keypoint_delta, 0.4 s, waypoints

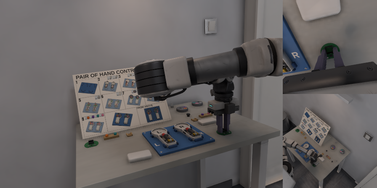R 296 347 720, 0 100 -1, 95 0 31, 20. Base. Camera 361, -2 23 97, 100 9 0

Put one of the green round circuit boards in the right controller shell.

R485470505519500506481500494 B500500500
